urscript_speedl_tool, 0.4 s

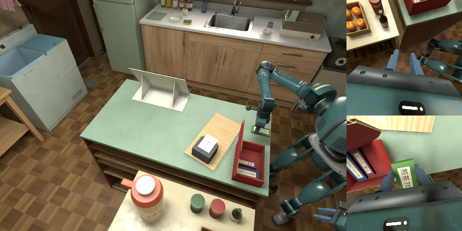R 495 952 760, 1 100 0, 35 0 94, 54. L 619 918 269, -37 83 43, 76 0 65, 30. Base. Camera 1945, 0 74 67, 100 1 0

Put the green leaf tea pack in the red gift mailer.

speedl(in_tool([0.023, -0.230, 0.031, 0.01, 0.01, -0.09]), a=5) # right
rq_move(144) # right
speedl(in_tool([0.000, 0.000, 0.000, 0.00, 0.00, 0.00]), a=5) # left
rq_move(185) # left
set_base([0.000, 0.000, 0.000])
